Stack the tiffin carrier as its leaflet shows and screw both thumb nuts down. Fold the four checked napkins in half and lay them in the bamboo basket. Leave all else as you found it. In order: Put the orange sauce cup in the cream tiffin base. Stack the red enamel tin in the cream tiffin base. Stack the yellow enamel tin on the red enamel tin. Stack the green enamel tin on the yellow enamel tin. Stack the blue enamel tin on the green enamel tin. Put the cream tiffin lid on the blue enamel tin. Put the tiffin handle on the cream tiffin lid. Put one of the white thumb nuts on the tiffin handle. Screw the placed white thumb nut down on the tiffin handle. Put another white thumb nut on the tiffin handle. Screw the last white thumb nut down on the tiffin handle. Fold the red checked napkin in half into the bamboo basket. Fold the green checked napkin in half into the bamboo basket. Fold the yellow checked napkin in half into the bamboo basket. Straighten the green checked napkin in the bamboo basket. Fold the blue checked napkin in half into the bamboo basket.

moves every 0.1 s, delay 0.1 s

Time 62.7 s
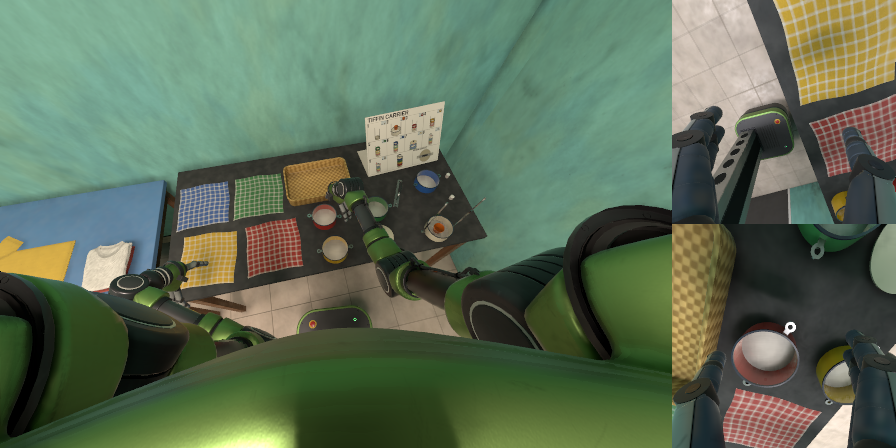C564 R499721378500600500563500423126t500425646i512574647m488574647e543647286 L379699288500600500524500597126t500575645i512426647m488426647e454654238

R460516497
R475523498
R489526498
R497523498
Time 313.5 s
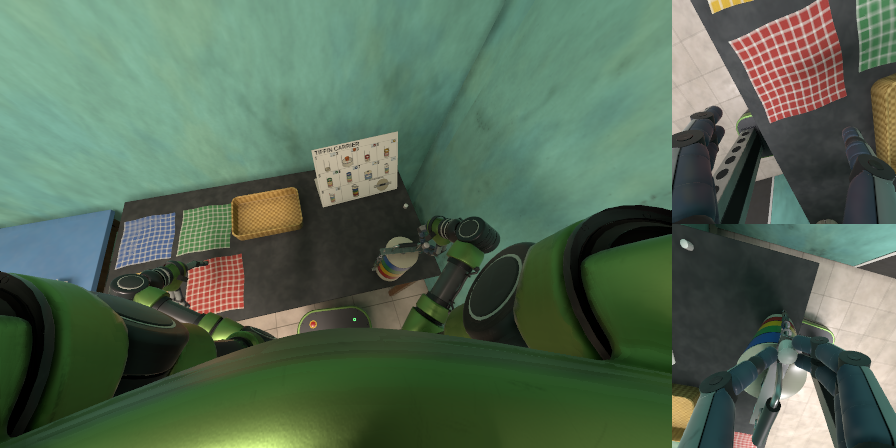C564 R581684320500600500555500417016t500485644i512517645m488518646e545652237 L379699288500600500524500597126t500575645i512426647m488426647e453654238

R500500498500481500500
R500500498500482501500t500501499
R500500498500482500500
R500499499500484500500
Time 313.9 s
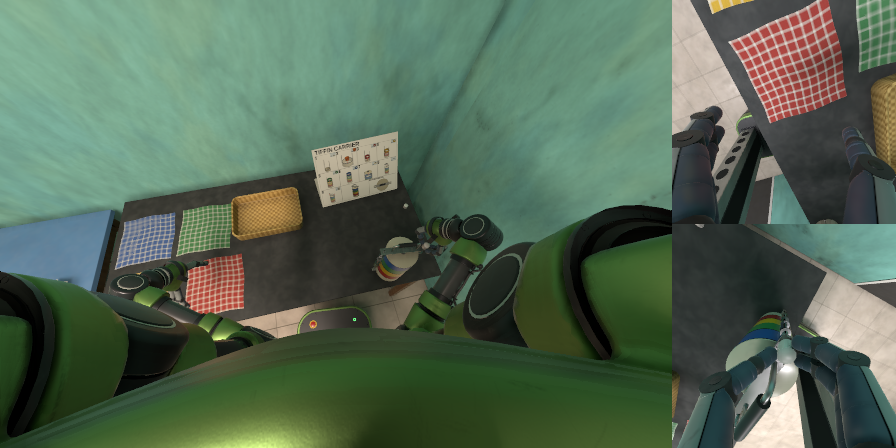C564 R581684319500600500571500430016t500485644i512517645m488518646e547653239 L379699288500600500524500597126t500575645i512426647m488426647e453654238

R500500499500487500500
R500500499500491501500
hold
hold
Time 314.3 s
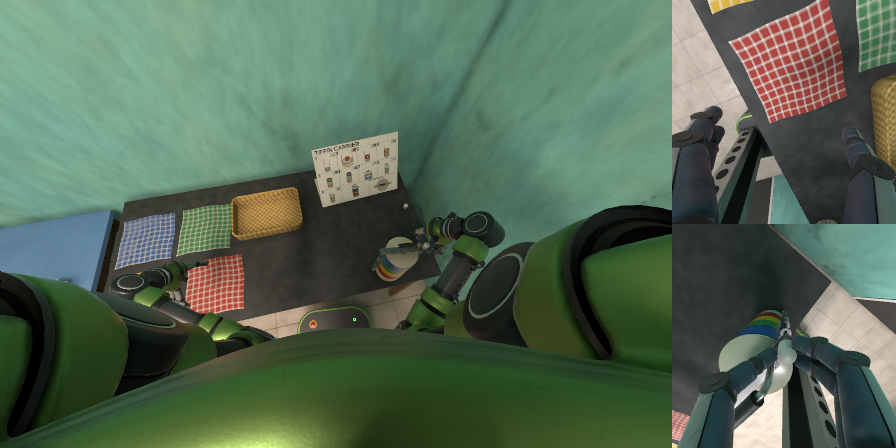C564 R581684319500600500581500441016t500485644i512517645m488518646e548653241 L379699288500600500524500597126t500575645i512426647m488426647e453654238

hold
Rt500496502i500501502m500500501
Ri500498502m500497501
Ri500497501m500496500
Ri500495500m500495500
Ri500499500m500495500
Ri500499499m500498500
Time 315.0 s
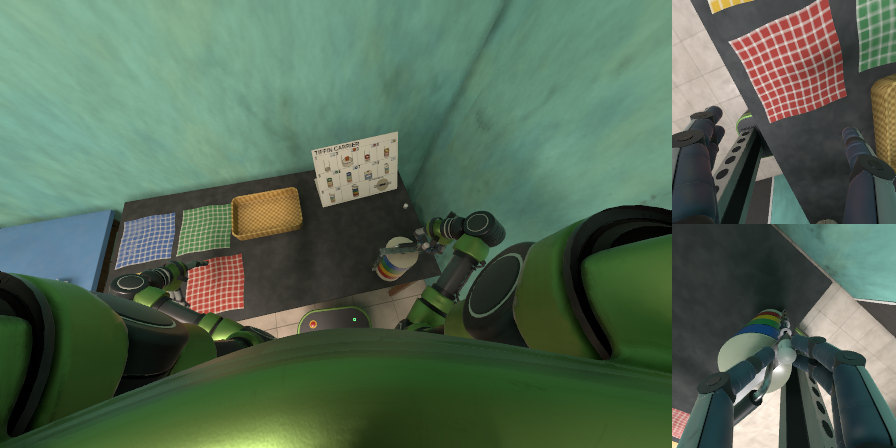C564 R581684319500600500581500442017t500481646i512515647m488514647e548653242 L379699288500600500524500597126t500575645i512426647m488426647e453654239

Rt500505498i500495498m500497498
Rt500510497i500492497m500494497
Rt500513495i500489496m500491496
R500499499
Ri500489496m500490496
hold
Rm500491497
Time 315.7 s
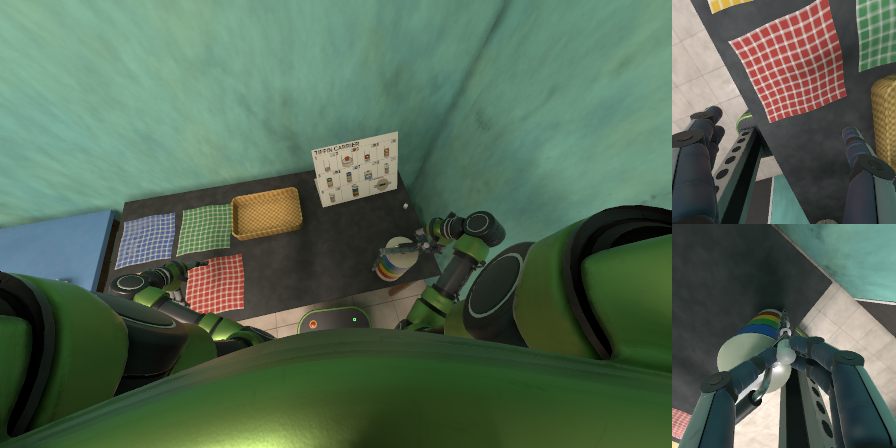C564 R581684319500600500581500442010t500486644i512514646m488512646e548653241 L379699288500600500524500597126t500575645i512426647m488426647e453654238

Ri500489496
hold
R500499499500503500500
R500499499500507500500
R500499500500513500500
R501499500500519500500
R501499500500523500500
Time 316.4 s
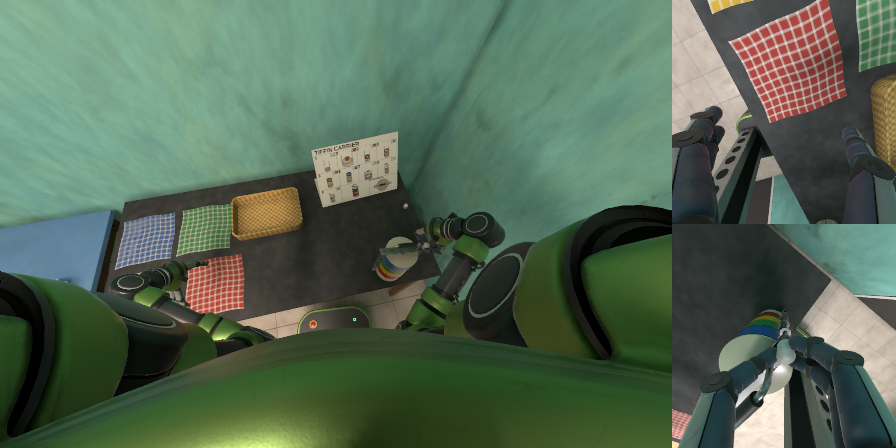C564 R581684319500600500575500434010t500486644i512513646m488511646e547653240 L379699288500600500524500597126t500575645i512426647m488426647e453654238

R501499499500525500500
R501499500501526499500
R501499500501526499500
R501499499501526500500
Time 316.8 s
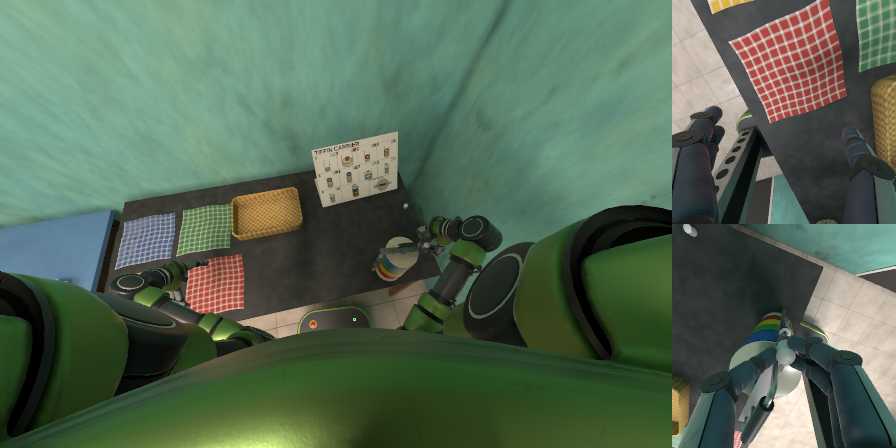C564 R582684319500600500554500416009t500486644i512511646m488511646e545652235 L379699288500600500524500597126t500575645i512426647m488426647e453654238

R500498499500526500500
R500498499500522500500i500493497
R500499500501517500500
R500500499500497500500i500495498m500489496
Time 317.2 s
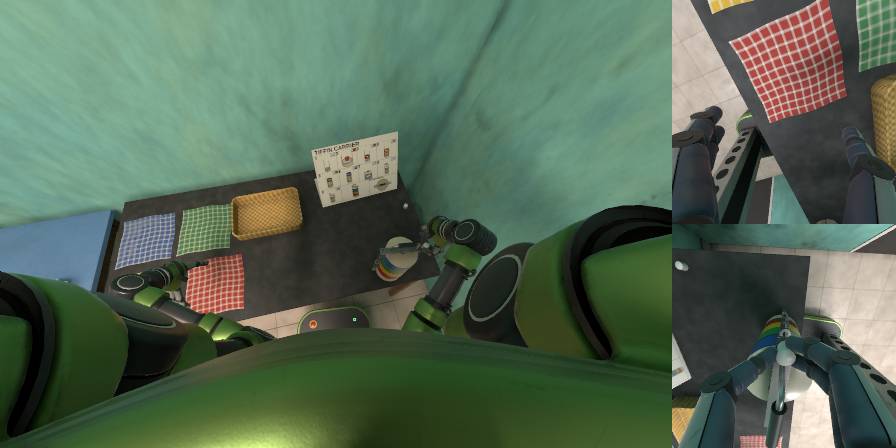C564 R582684319500600499530499405009t500486644i512510646m488513646e543651232 L379699288500600500524500597126t500575645i512426647m488426647e453654239

hold
hold
R500500500500497500500
hold
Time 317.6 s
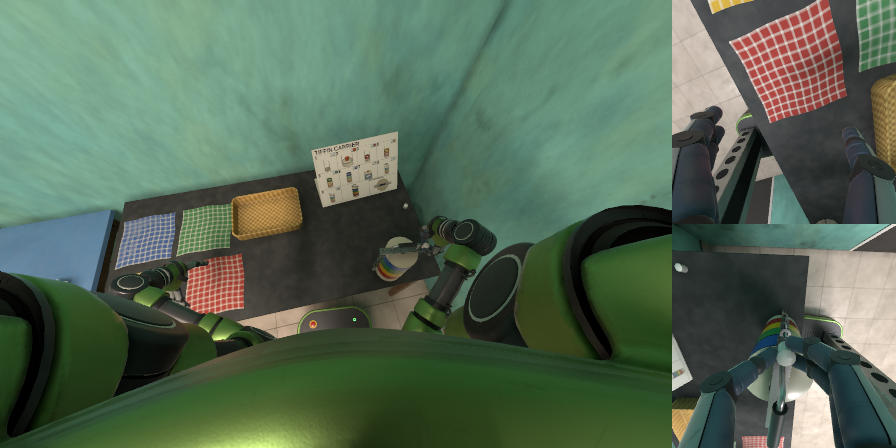C564 R582684319500600499534499406009t500486644i512510646m488513646e544651233 L379699288500600500524500597126t500575645i512426647m488426647e453654238

R500499499500501500500
R500499499500505500500
R500499499500510500500
R500499500501513500500
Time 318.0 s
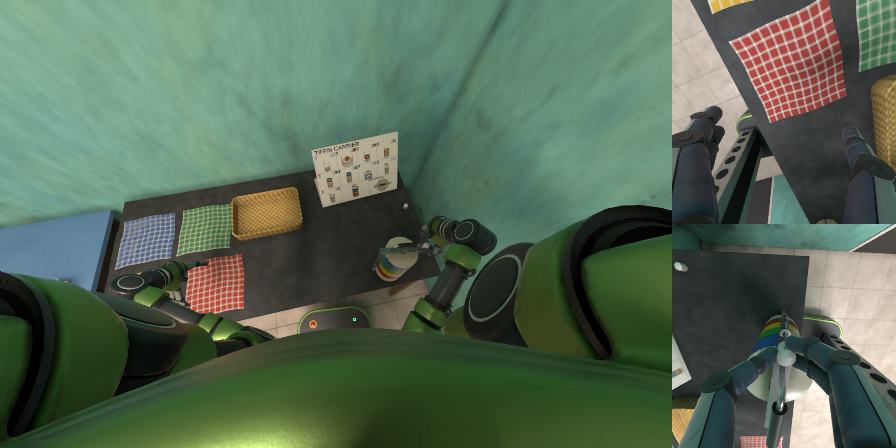C564 R582684319500600499532499405009t500486644i512510646m488513646e544651233 L379699288500600500524500597126t500575645i512426647m488426647e453654239

R500499500501514500500
R500499499501510500500
R500500499500506500500m500487495
hold
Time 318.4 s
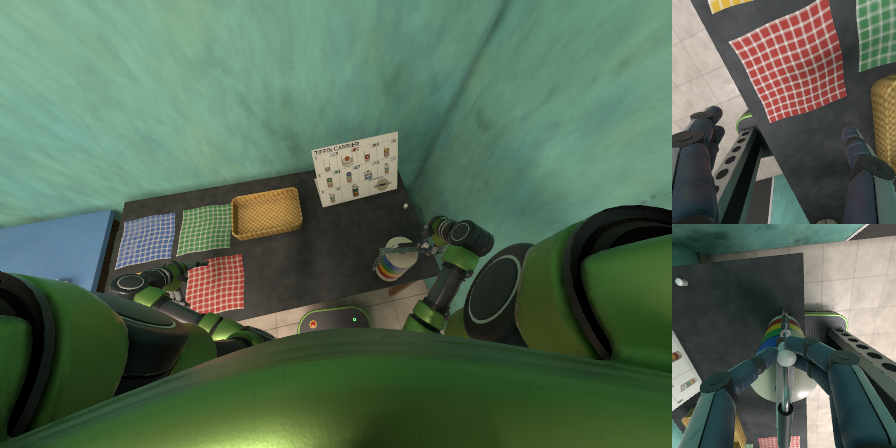C564 R582684320499600500520500402009t500486644i512509645m488514647e543651231 L379699288500600500524500597126t500575645i512426647m488426647e453654239

hold
hold
R500500499500501500500
R500500499500505500500
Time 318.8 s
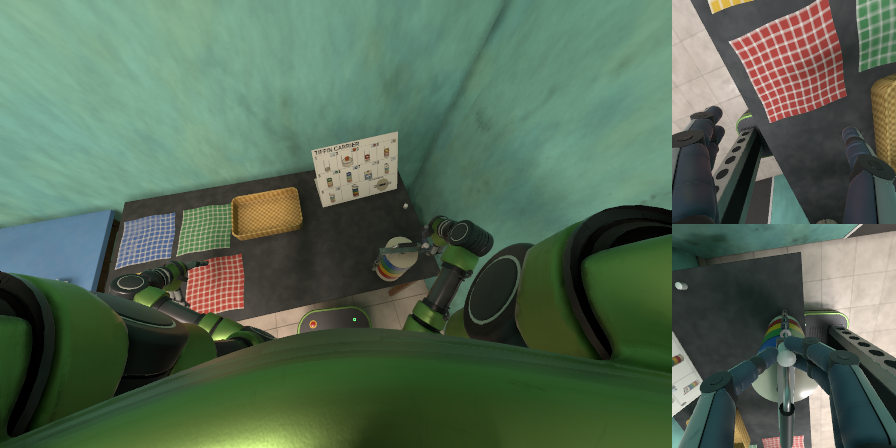C564 R582684320500600499518499402009t500486644i512509645m488514647e543651231 L379699288500600500524500597126t500575645i512426647m488426647e453654239

R500500500500510500500
R500499500500514500500
R500499500501514499500i500497499m500486494
R500500500501511499500
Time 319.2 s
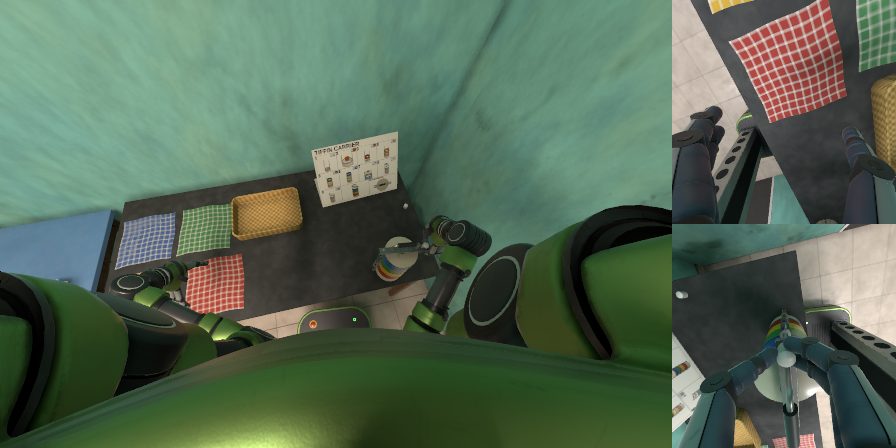C564 R582684320499600499506499400008t500486644i512508645m488514647e543650229 L379699288500600500524500597126t500575645i512426647m488426647e453654239

hold
R500500499500503500500
Ri500500499m500485494
hold
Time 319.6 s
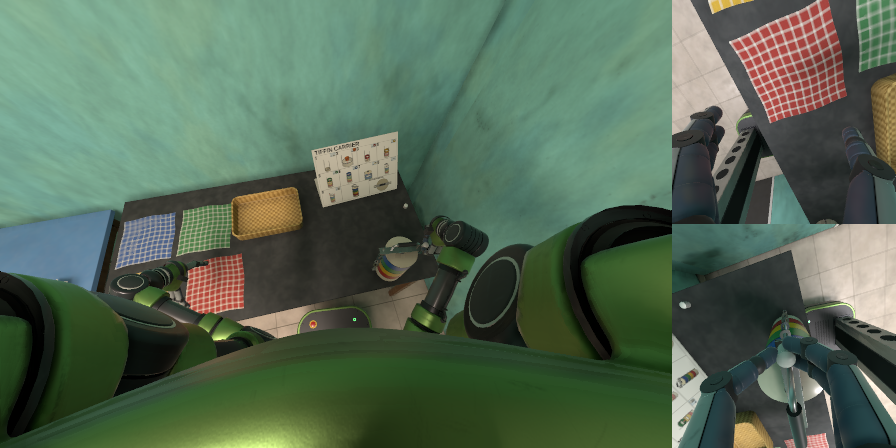C564 R582684319500600499501499400008t500486644i512507645m488514646e543650229 L379699288500600500524500597126t500575645i512426647m488426647e453654239

hold
Rt500505498i500499500m500492497
Rt500499500i500499500m500499500
Rt500498500i500501500m500501500
Rt500497500i500503500m500502500
Rt500497500i500505500m500503500
Rt500496501i500511501m500504500
Rt500496501i500513502m500504500
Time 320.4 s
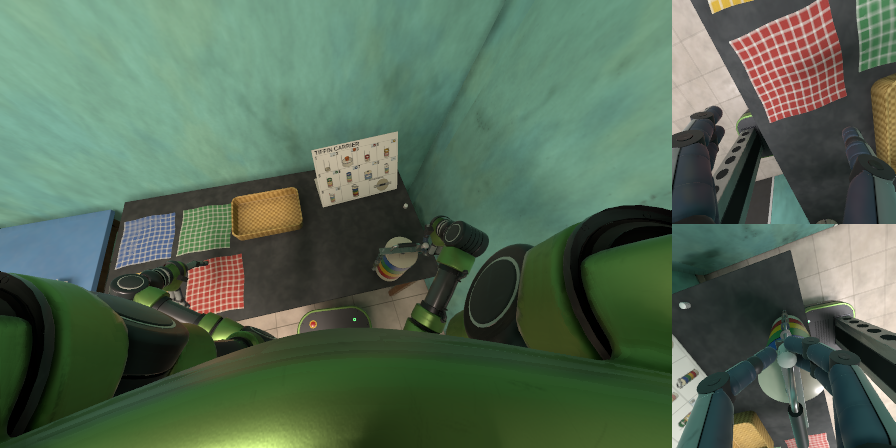C564 R582684320500600499501499400015t500482644i512510645m488518647e543650228 L379699288500600500524500597126t500575645i512426647m488426647e453654239

Ri500514502
Rt500498501i500508501m500501500
Ri500501500
Rt500499500
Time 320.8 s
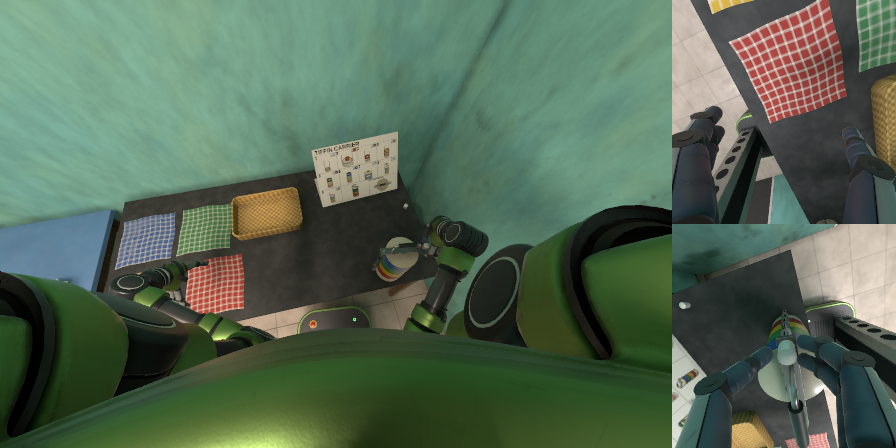C564 R582684319500600499501499400027t500478645i512522647m488521647e544650228 L379699288500600500524500597126t500575645i512426647m488426647e453654239

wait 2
Ri500499500
R500499500
R500496500
R501491499
R501486499
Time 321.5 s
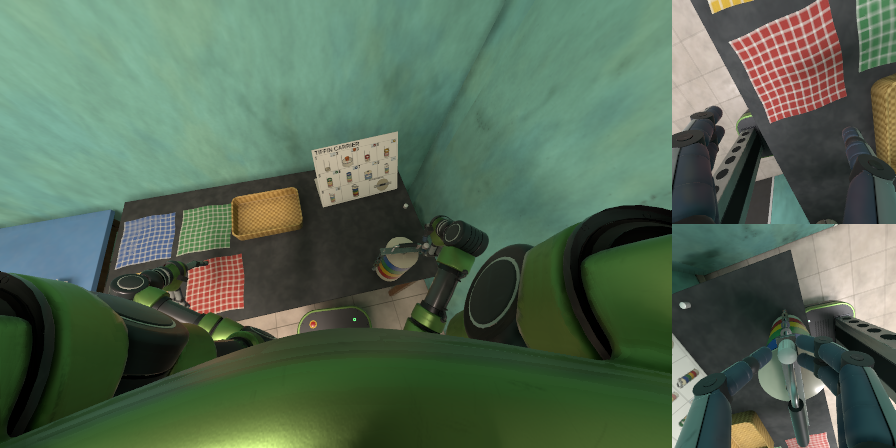C564 R582683320500600499501499400026t500478645i512521647m488521647e544650229 L379699288500600500524500597126t500575645i512426647m488426647e453654239

R501481500
R501479504500499500500
R502480510500497500500
R505486521500494500500
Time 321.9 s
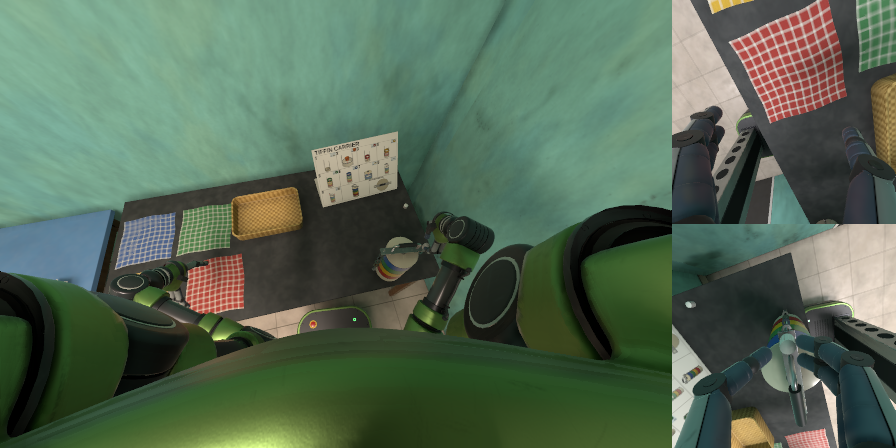C564 R582677321500600499502499400026t500478645i512521647m488521647e546651232 L379699288500600500524500597126t500575645i512426647m488426647e453654239

R508493533500490500500
R510501543500487500500
R511507549501485500500
R510517550501486500500
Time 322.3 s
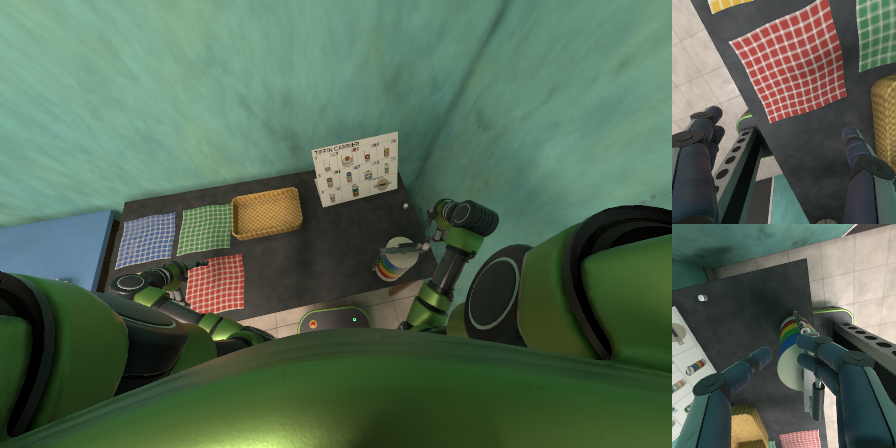C564 R585676333500600499515499401026t500478645i512521647m488521647e552654245 L379699288500600500524500597126t500575645i512426647m488426647e453654238

R509527547501488500500
R507535543500490500500
R506539540501491500500
R506538537501492500500
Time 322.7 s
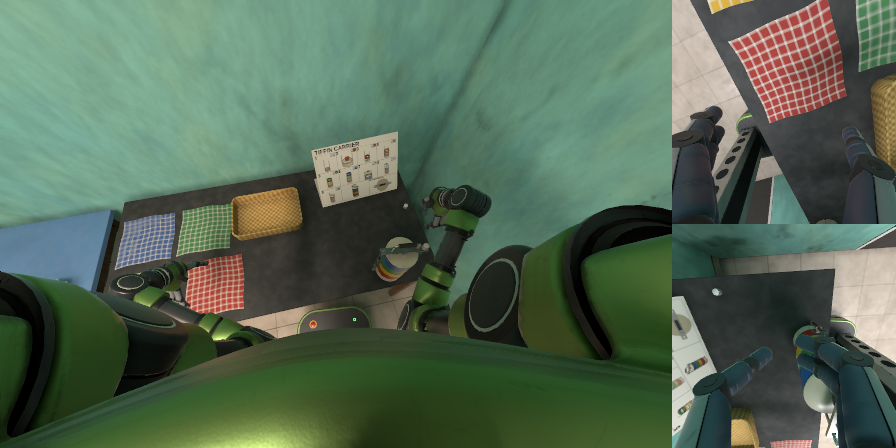C564 R587687348500600499527499404026t500478645i512521647m488521647e558654256 L379699288500600500524500597126t500575645i512426647m488426647e453654238

R506536533501492500500
R505532529501493500500
R504528525501494500500
R503524521501495500500
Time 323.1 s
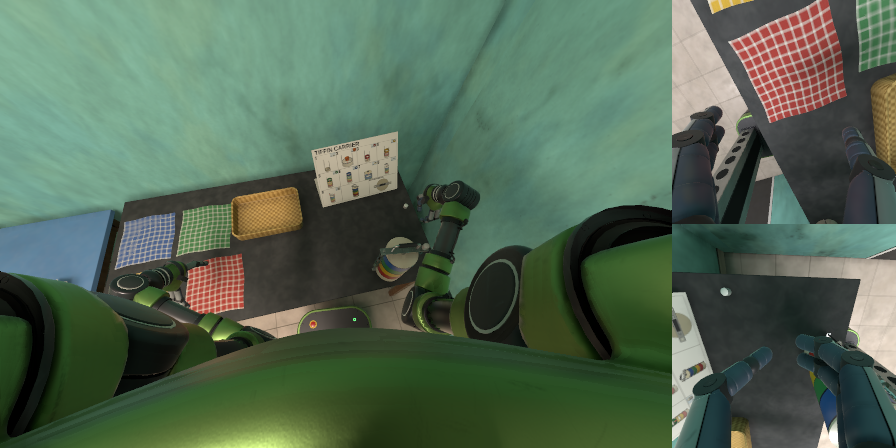C564 R589698359500600499535499406026t500478645i512521647m488521647e561654264 L379699288500600500524500597126t500575645i512426647m488426647e453654238

R503519518501496500500
R502515514501497500500
R502510510
R501506505500498500500
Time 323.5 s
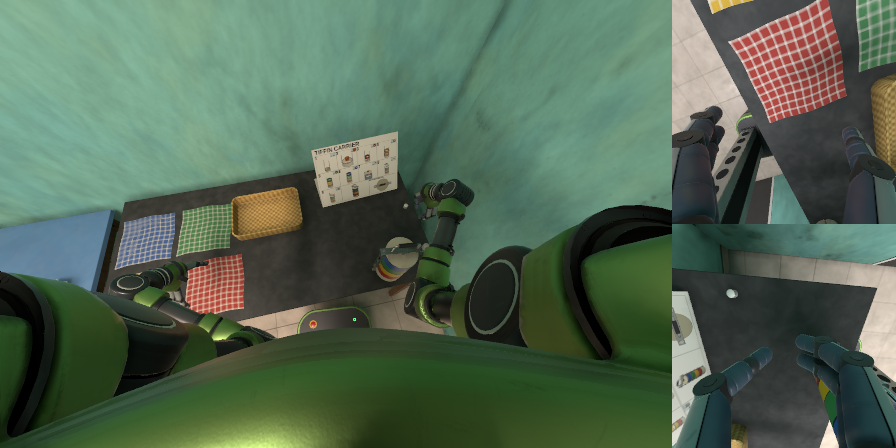C564 R590704364500600500539500408026t500478645i512521647m488521647e563653268 L379699288500600500524500597126t500575645i512426647m488426647e453654238

hold
R500501500
hold
hold
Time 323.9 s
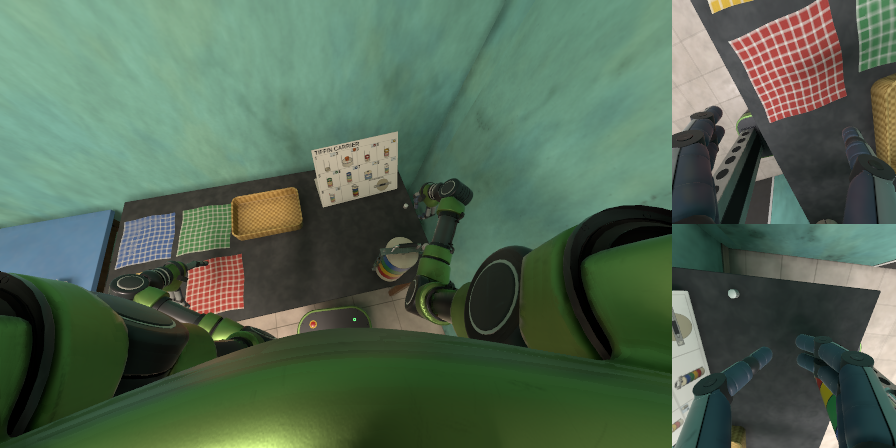C564 R590704365500600500540500408026t500478645i512521647m488521647e563653269 L379699288500600500524500597126t500575645i512426647m488426647e453654238

hold
R501501503t500497500i500503500m500503500
R501504507500501500500
R502507514m500502500
R502511519500502500500
R503514526501502500500
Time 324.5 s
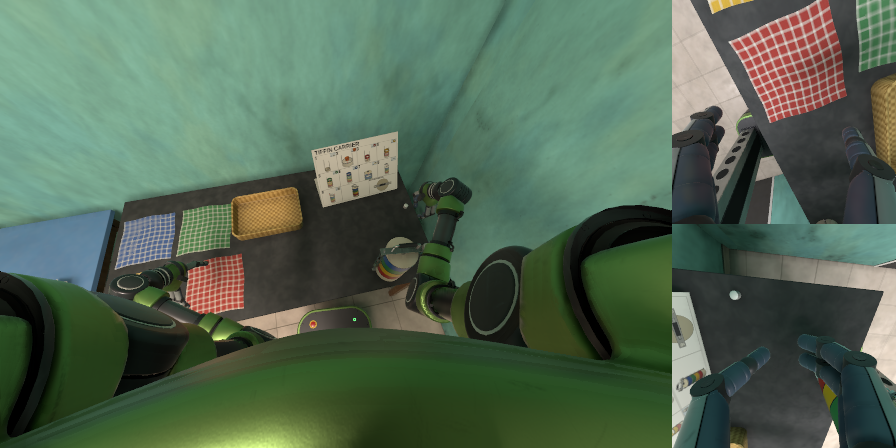C564 R590706368500600499539499408032t500475645i512524647m488524647e565652273 L379699288500600500524500597126t500575645i512426647m488426647e453654238

R504518531501503500500
R505521538501503500500
R505523543501504500500
R505525546500504500500
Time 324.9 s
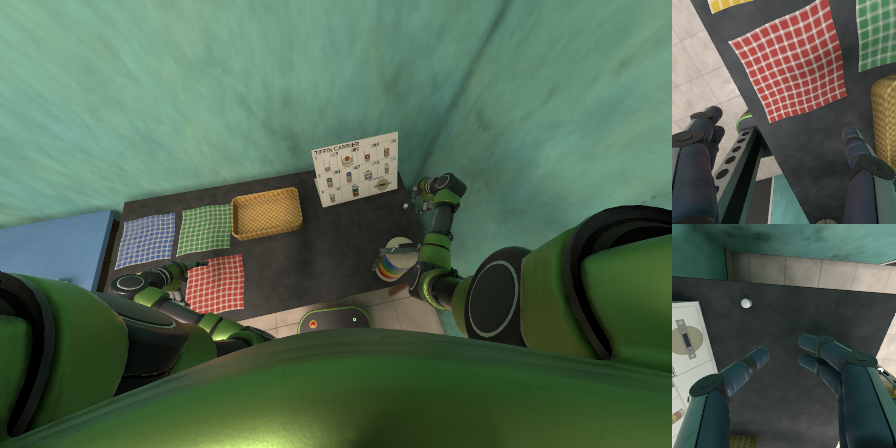C564 R591712379500600500536500407032t500475645i512524647m488524647e568648284 L379699288500600500524500597126t500575645i512426647m488426647e453654238

R505526546500504500500
R505526541
R504526533501502500500
R503525523
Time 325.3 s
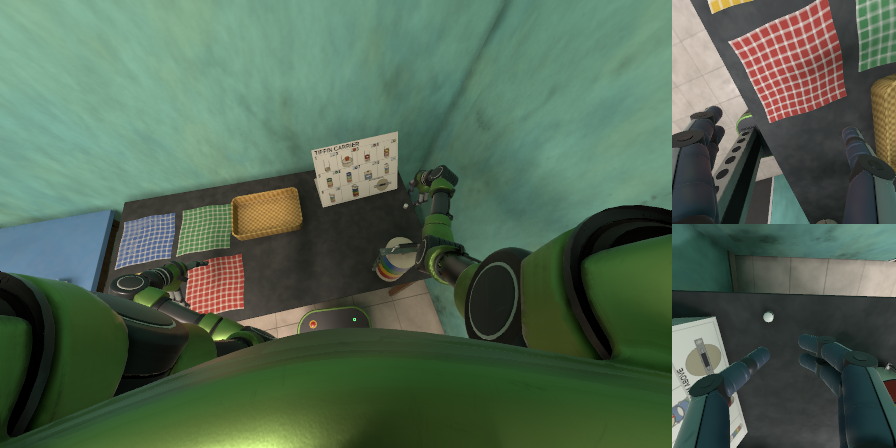C564 R593722394500600499533499406032t500475645i512524647m488524647e573640301 L379699288500600500524500597126t500575645i512426647m488426647e453654238

R502524514
R501521507501501499500
R500516503
R500510501
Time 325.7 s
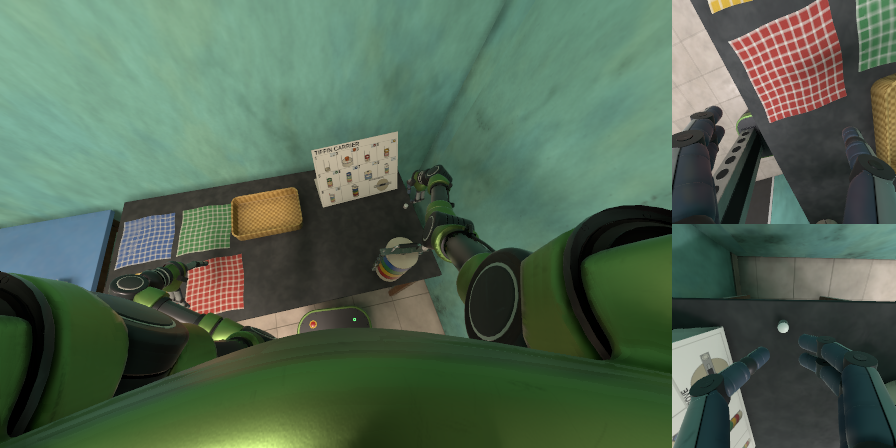C564 R593730399500600499532500405032t500475645i512524647m488524647e575632310 L379699288500600500524500597126t500575645i512426647m488426647e453654238

hold
hold
hold
hold
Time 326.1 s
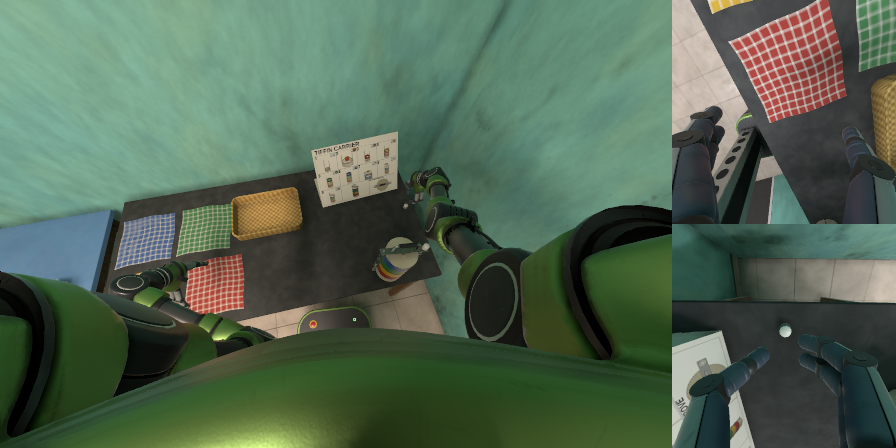C564 R594732399500600500531500405032t500475645i512524647m488524647e576630312 L379699288500600500524500597126t500575645i512426647m488426647e453654238

hold
hold
hold
R499498498
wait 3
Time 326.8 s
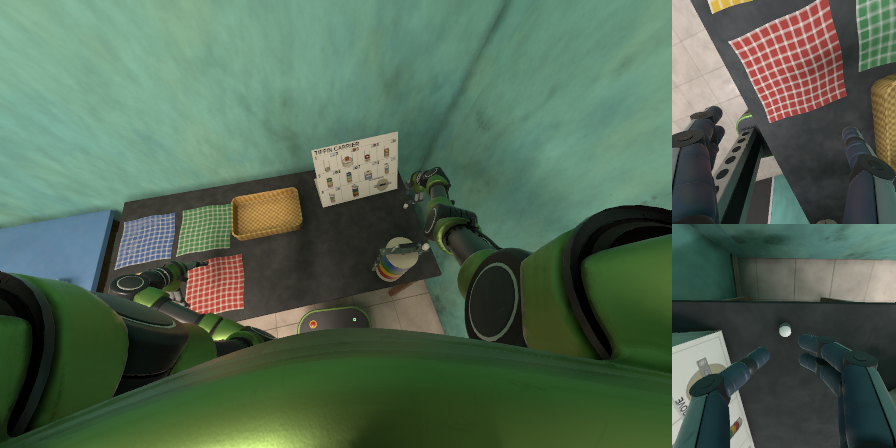C564 R593731399500600500532500405032t500475645i512524647m488524647e576631312 L379699288500600500524500597126t500575645i512426647m488426647e453654238

hold
R500501499e501500502 L500502499
R500507499e501506502 L500508499e499508500
R500516499e501514502 L500517499e499517500
R499525499e502518505 L500525499e500523500
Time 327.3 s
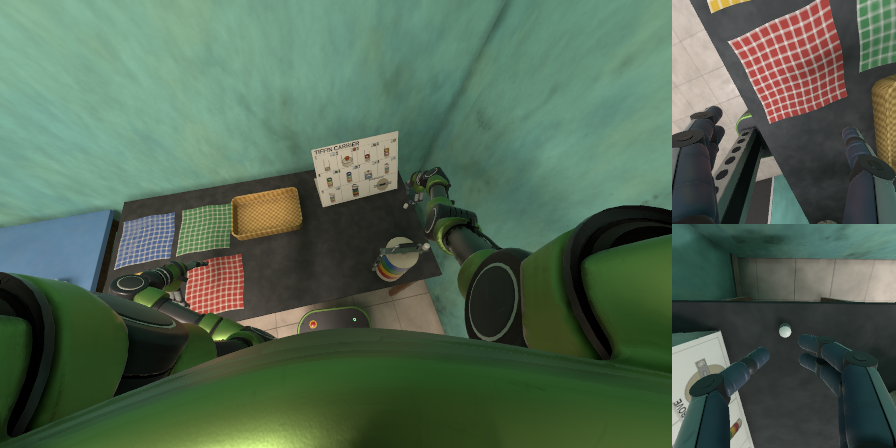C564 R593732399500600500531500405032t500475645i512524647m488524647e576631312 L379700288500600500524500597126t500575645i512426647m488426647e453654238

R499531499e504515512 L500532499e500527500
R500531499e504516511 L500532499e500527500
R500528499e502521506 L500530499e500527500
R500525499e500526501 L500526499e500527500
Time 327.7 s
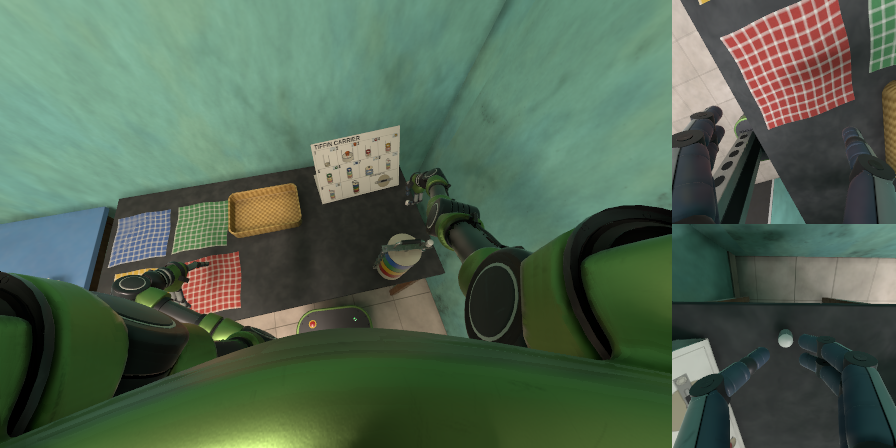C564 R593733399500600500532500405032t500475645i512524647m488524647e577628315 L379701288500600500524500597126t500575645i512426647m488426647e454654238

R500523499e499530498 L500524499e499527500
R499519498e497536491 L500520498e499528500
R499512498e497527492 Le499519500
hold
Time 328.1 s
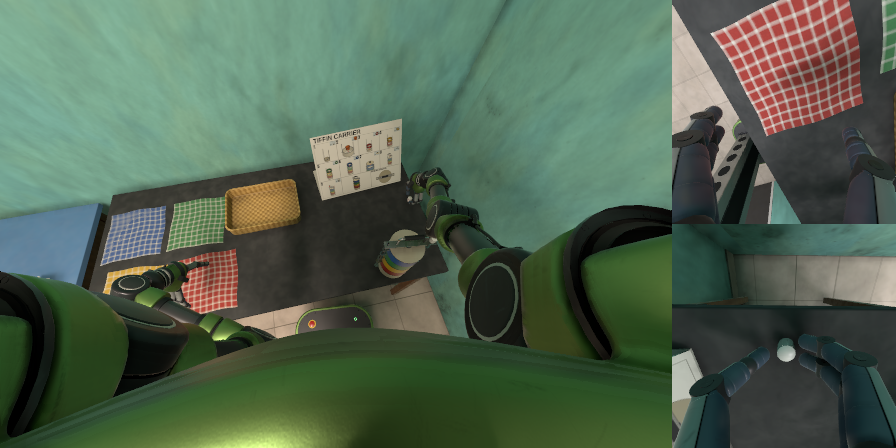C564 R593732399500600500531500405032t500475645i512524647m488524647e576631312 L379700288500600500524500597126t500575645i512426647m488426647e454654238

R500500499
hold
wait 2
Rt500504500i500495500m500494500
hold
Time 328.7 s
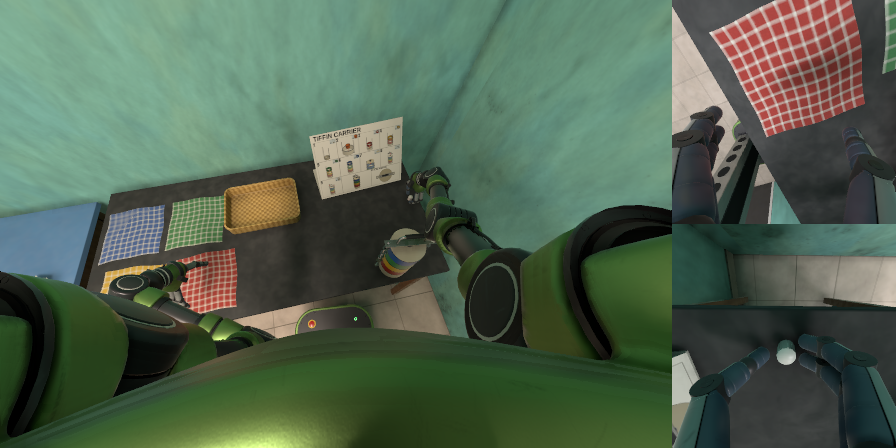C564 R593731399500600500532500405032t500475645i512524647m488524647e576631312 L379699288500600500524500597126t500575645i512426647m488426647e453654238

Rt500504500i500495500m500494500
Rt500504500i500495500m500494500
Rt500504500i500495500m500494500
Rt500504500i500495500m500494500
